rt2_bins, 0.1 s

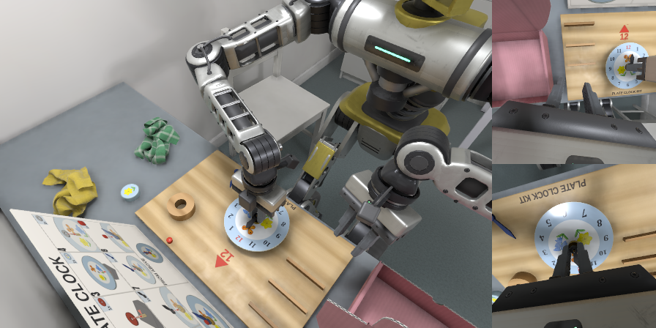R 425 -52 772, 0 0 -100, -7 100 0, 14. L 390 144 880, 30 -7 -95, -23 -97 0, 35. Base. Camera 693 193 1387, -44 -46 -77, -72 70 -1

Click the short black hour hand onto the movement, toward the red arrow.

0 128 128 126 128 128 128 255 128 128 128 128 128 128 175 128 128 128
